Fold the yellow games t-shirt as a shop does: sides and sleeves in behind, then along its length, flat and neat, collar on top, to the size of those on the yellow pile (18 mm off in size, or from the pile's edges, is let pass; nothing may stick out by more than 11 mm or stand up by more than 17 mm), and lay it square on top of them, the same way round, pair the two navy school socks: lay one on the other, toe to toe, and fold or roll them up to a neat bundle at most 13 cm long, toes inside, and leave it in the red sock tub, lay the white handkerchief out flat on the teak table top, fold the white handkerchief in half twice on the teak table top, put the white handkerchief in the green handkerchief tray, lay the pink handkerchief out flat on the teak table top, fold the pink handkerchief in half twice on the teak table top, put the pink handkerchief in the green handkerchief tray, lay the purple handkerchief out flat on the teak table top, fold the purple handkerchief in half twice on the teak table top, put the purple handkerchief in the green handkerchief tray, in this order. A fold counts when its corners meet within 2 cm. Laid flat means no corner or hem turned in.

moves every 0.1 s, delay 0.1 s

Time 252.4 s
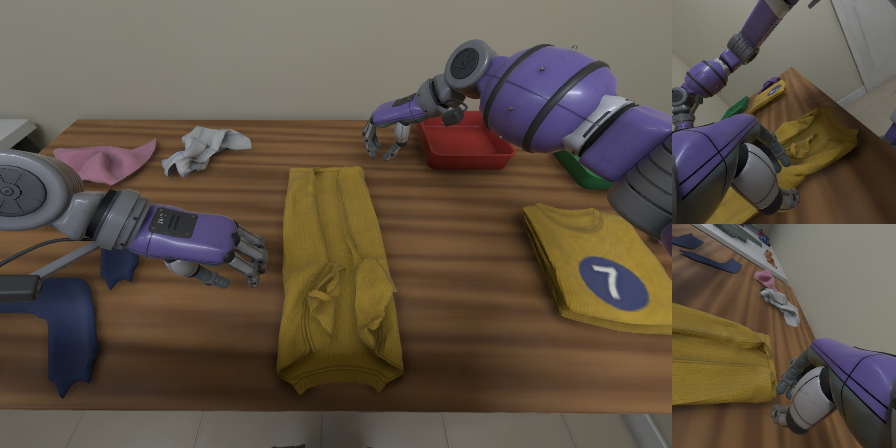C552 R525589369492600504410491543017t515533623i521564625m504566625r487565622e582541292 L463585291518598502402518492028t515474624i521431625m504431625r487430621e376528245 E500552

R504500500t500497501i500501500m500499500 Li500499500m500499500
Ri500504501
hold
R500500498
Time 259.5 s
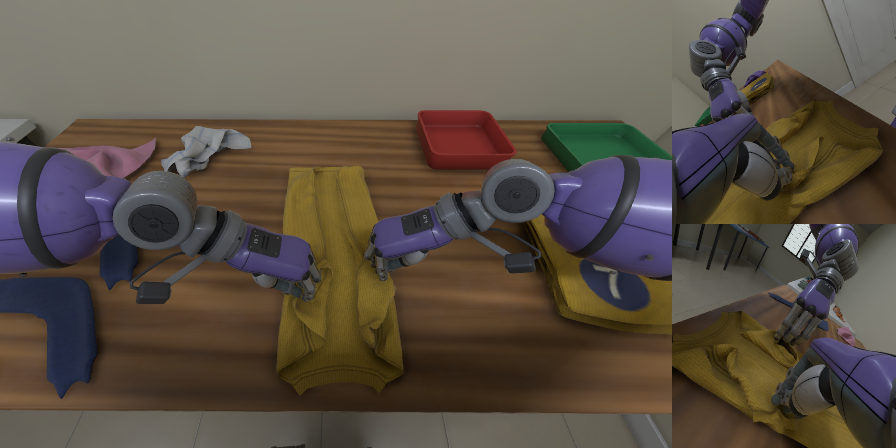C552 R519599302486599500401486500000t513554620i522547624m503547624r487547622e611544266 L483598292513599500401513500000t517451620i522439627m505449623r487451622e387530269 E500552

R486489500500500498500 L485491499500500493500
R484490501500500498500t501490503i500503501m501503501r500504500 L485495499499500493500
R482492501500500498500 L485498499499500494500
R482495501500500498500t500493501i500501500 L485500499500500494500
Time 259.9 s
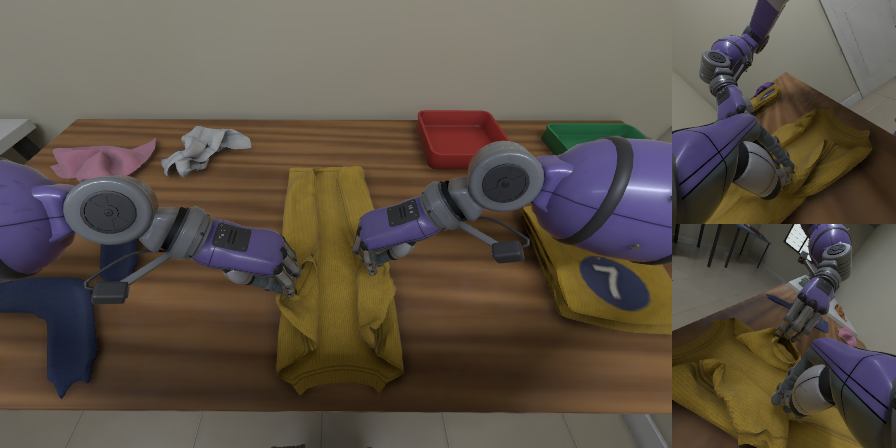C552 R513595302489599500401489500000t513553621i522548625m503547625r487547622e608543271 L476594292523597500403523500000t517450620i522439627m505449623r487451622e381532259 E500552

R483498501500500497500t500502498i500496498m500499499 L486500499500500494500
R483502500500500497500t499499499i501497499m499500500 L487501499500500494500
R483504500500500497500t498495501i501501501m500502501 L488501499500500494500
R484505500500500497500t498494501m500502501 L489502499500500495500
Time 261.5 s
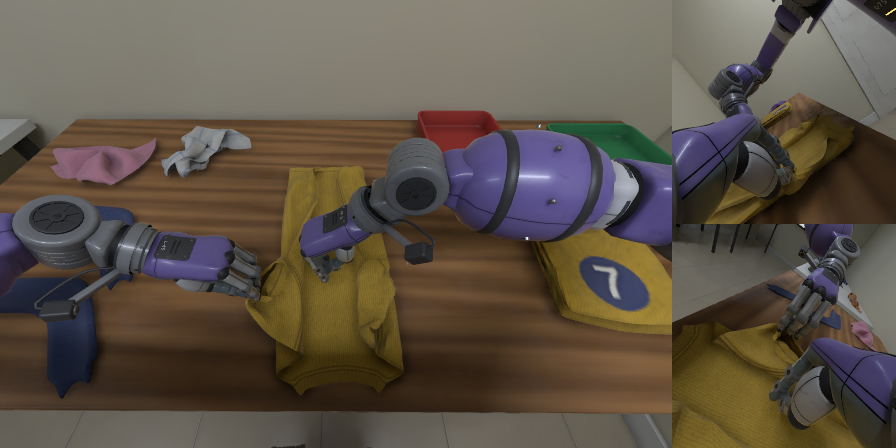C552 R495599302500600500400500500000t514548618i526551626m503547624r487551622e591546286 L464595291542591500409542500000t517450620i523439627m505449623r487451622e376535244 E500552

R504494498500501501500t495489502i501506501m499507501r500505500
R506493497500502501500t495481503i499512503m499512502r500508499
R508492496t499491502i499509502m500507500r500505500
R509492494500502501500t501491502i500512502m501509500r500508500
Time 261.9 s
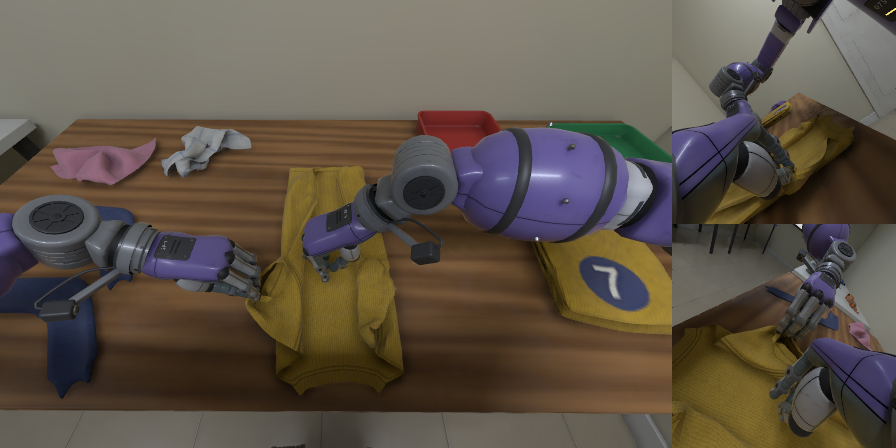C552 R497597301499600500400499501003t510537620i526555627m502555626r487556621e593545284 L464595291542591500409542500000t517450620i523439627m505449623r487451622e376535244 E500552

R510493493500502502500t503499502i498504500m501503500r500504501
R512496493500502502500t503494502i498509500m501507500r500508500
R514498492500503501500t502490501i498511499m501510499r500511500
R517499489500504501500t502491501i499513499
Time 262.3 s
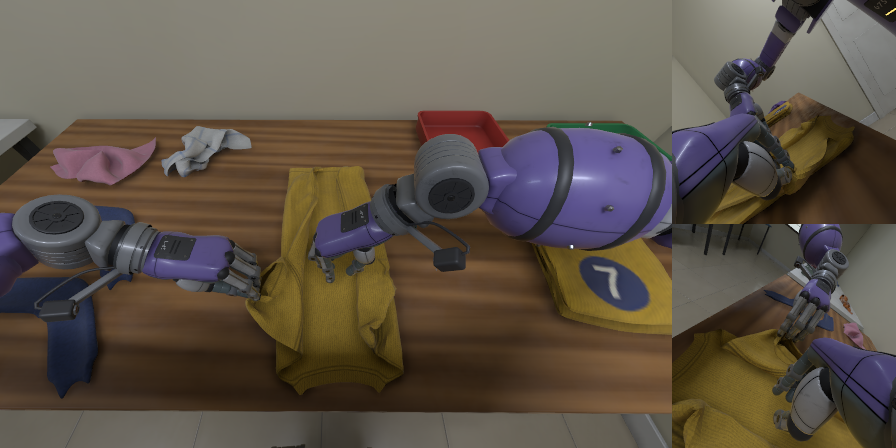C552 R501594299496600500400496504018t512529622i523561628m503563626r487563622e598544280 L464595291542591500409542500000t517450620i523439627m505449623r487451622e376535244 E500552

R521500486500504501500i499509498m500506500
R525500485500504501500i499502498
R526500484500504501500m500501500
R523500486500504501500
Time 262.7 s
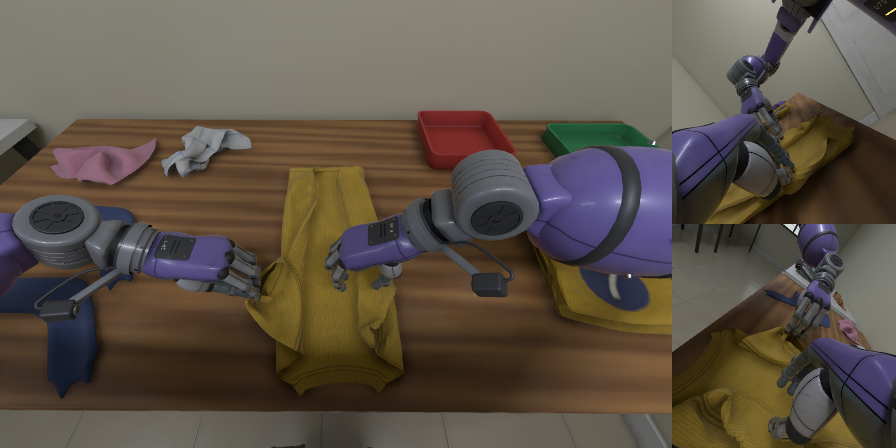C552 R510594293495600501401495510038t514520623i522574627m504572626r487573622e607543271 L464595291542591500409542500000t517450620i523439627m505449623r487451622e376535244 E500552

R518501489500504501500t501501501
R511502493500503501500i499500499
R505503496499502501500
R502507498e501499498
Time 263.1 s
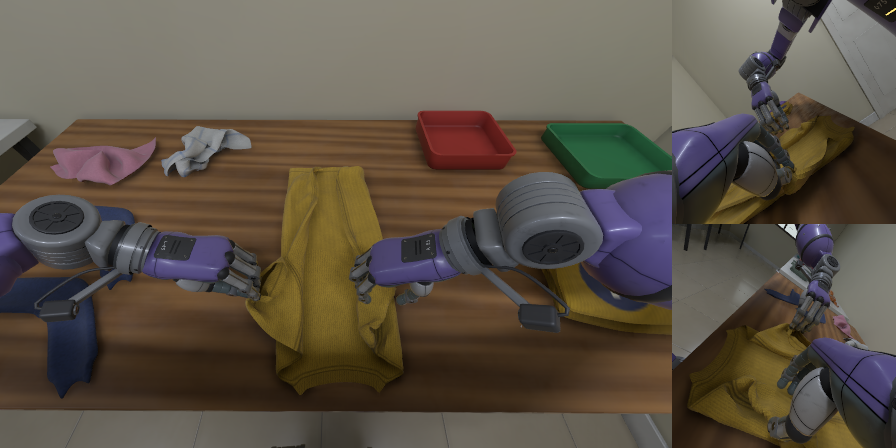C552 R518594289493600502401493515036t514521624i521572626m504573625r487573622e614541261 L464595291542591500409542500000t517450620i523439627m505449623r487451622e376535244 E500552

R501510499
R501512500
R500514499
R500514499
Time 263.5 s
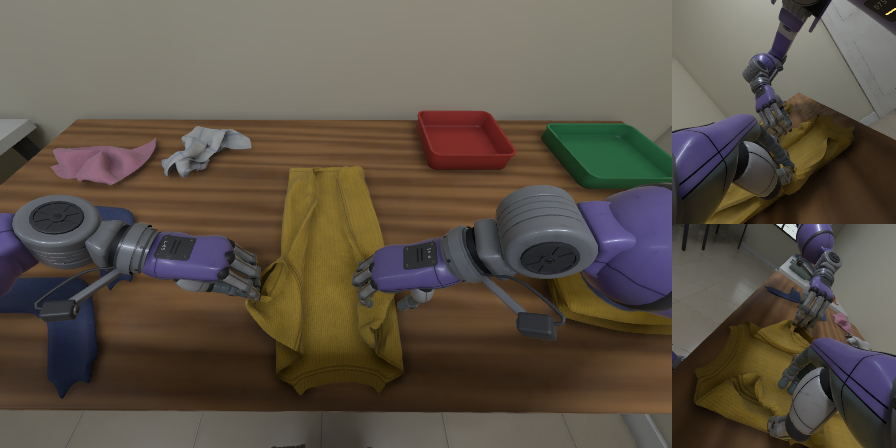C552 R518598288493600501402493516036t515521624i521572625m504573625r487573622e615542260 L464595291542591500409542500000t517450620i523439627m505449623r487451622e376535244 E500552

R500512500
R500507500
hold
hold
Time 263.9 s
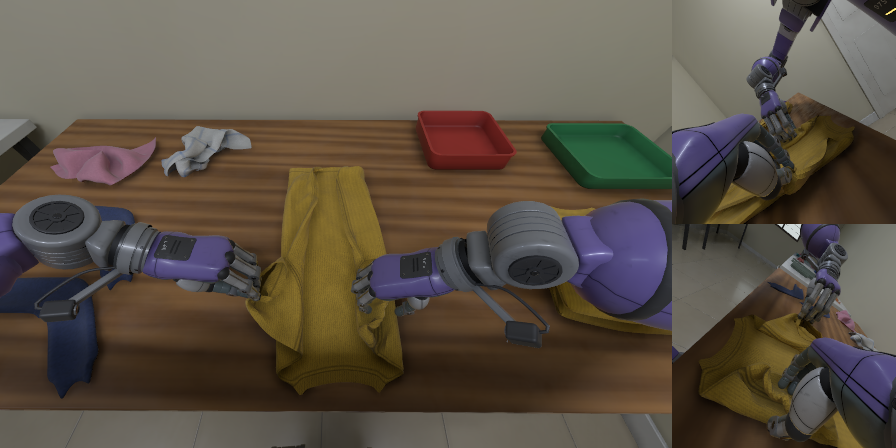C552 R518603288493600501402493516036t515521624i521572625m504573625r487573622e614544260 L464595291542591500409542500000t517450620i523439627m505449623r487451622e376535244 E500552

Rt500502500i500498500m500498500r500498500
Rt501511498i500495499m500497499r500495500
Rt502522494i500488497m500494498r500495500
Rt503527491i500485496m501492498r500495500
Rt502522492i500487497m501492498r500496500
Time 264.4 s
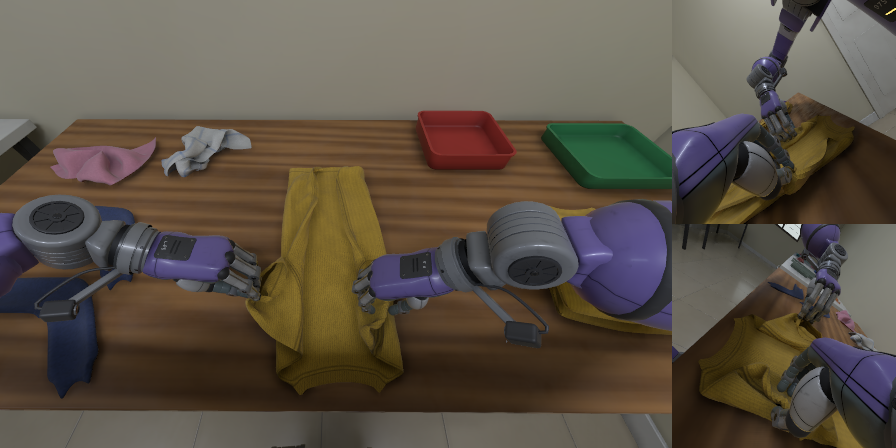C552 R518603288493600501402493516014t516537621i521564623m504568624r487568622e614544260 L465595291542591500409542500000t517450620i523439627m505449623r487451622e376535244 E500552

R499500501t501512496m500494499r500496500
Rt501507498m500496499r500496500
Rt501505499i499492498m500497500r500495500
R499500500t501506498i499491498m500496500
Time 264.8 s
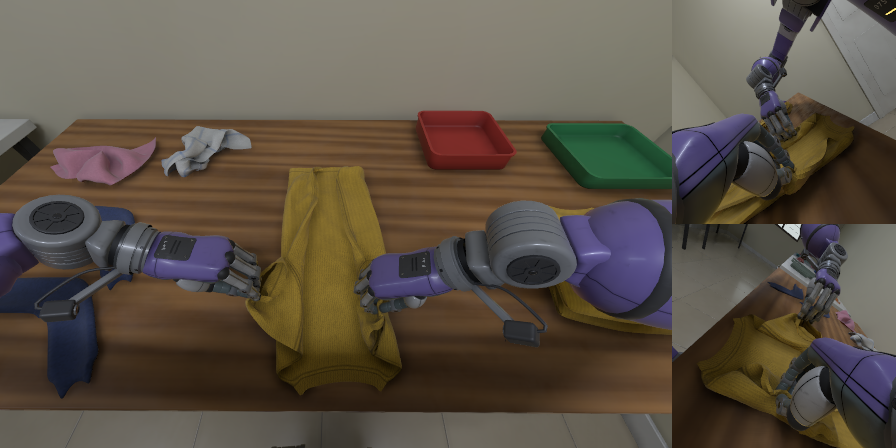C552 R518603288493600501402493516000t517546619i521561623m504561623r487563622e614544260 L465595291542591500409542500000t517450620i523439627m505449623r487451622e376535244 E500552

Rr500496500
Rt501505499r500497500
Rt501508497i500490497m500496499r500497500
Rt503521489i500482493m500492497
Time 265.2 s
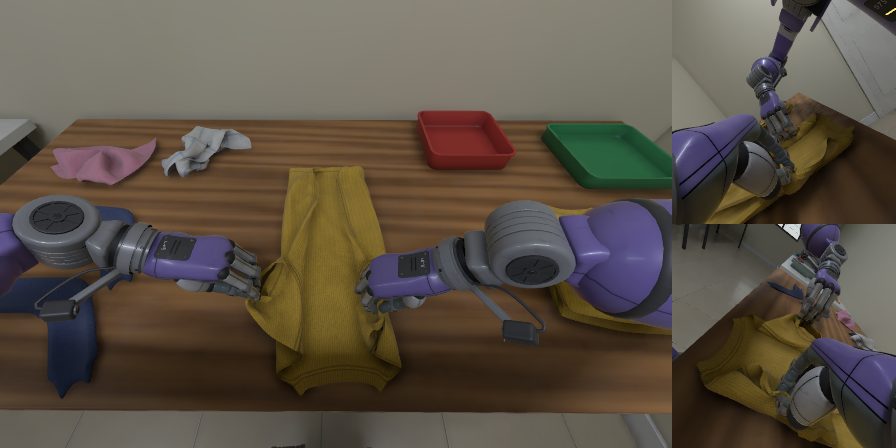C552 R518603288493600501402493516000t516545620i520560624m504559623r487559622e614544261 L464595291542591500409542500000t517450620i523439627m505449623r487451622e376535244 E500552

R499500500t504527483i499478490m500490496r500498500
Rt504528483i499477490r500498500
Rm501492497r500498500
Rt504527483i494478490m501492497r500498500
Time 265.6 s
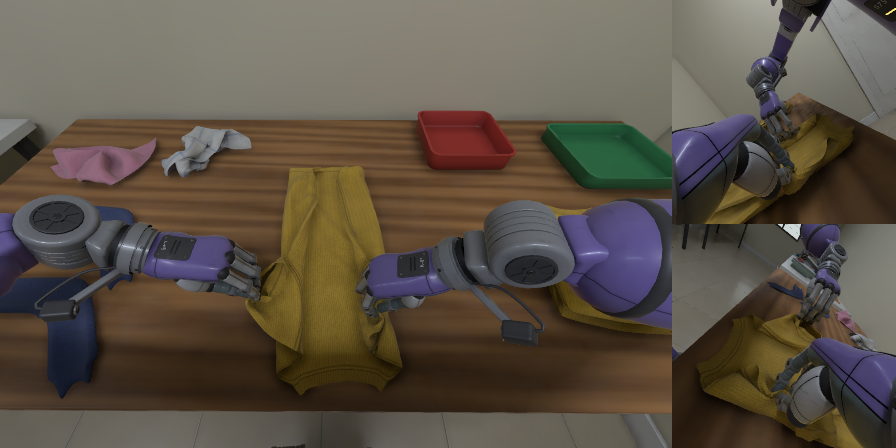C552 R517603288493600501402493516000t515549619i522559625m503555622r487556622e614545261 L465595291542591500409542500000t517450620i523439627m505449623r487451622e376535244 E500552

Ri500475489m501491497r500498500
Rt506527483i501474488r500498500
Rm501490496r500498500
R500501500t504528483i497474488m501490496r500498500
hold
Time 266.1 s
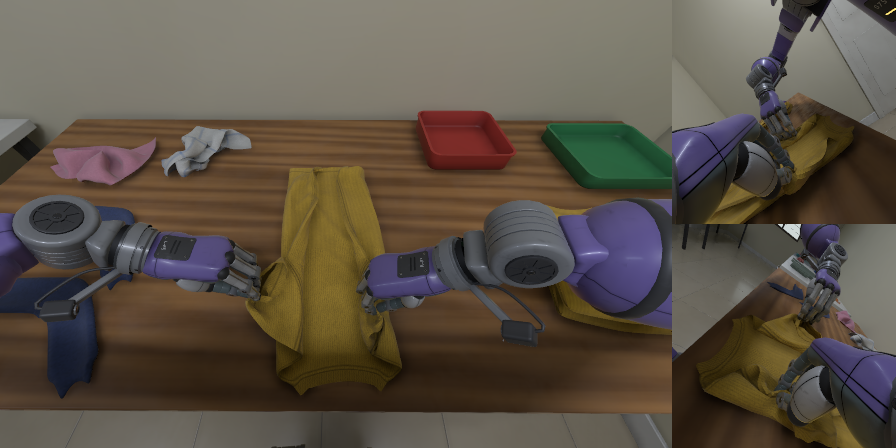C552 R517603288493600501402493516000t517549619i522559625m503554623r487554622e614545261 L464595291542591500409542500000t517450620i523439627m505449623r487451622e376535244 E500552

Rt504528482i497473487
Rt504529481i496472487m501490495r500498500
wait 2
Ri497471486m502490495
R500500500
R500498500
R499495500500499500500
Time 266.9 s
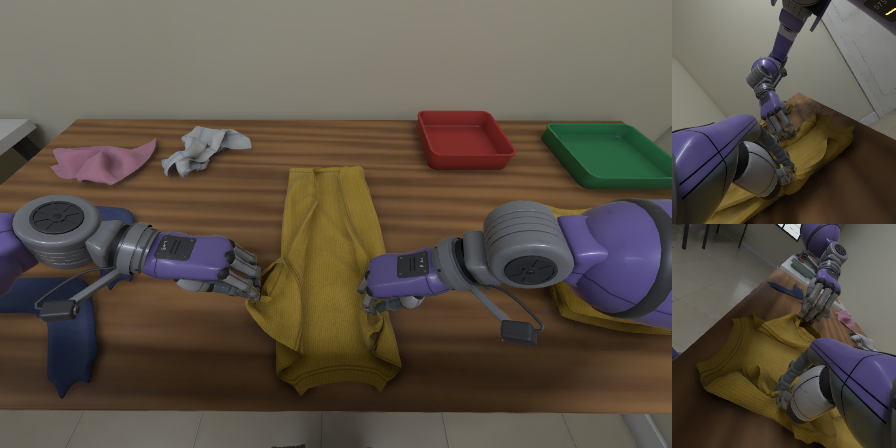C552 R517603288493600501402493516000t517550620i522559626m503553624r487551622e614545261 L465595291542591500409542500000t517450620i523439627m505449623r487451622e376535244 E500552

R498493500501498500500
R497491500501498499500
R496490500500497499500r500499500
R494490499500496500500t504530481
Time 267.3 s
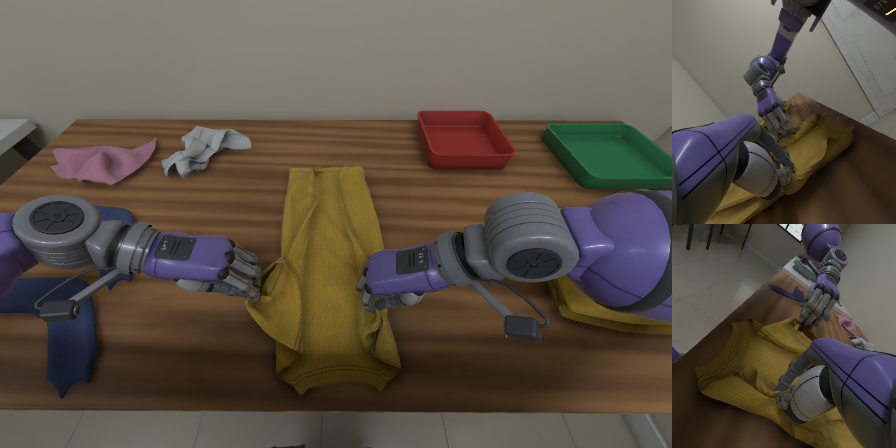C552 R517600288493600502401493514000t517550620i522559626m503553624r487551622e613544262 L464595291542591500409542500000t517450620i523439627m505449623r487451622e376535244 E500552

R493491499500496500500
R491493499500495500500m502489495
R490494499500495500500t504530480
R490495499500496500500
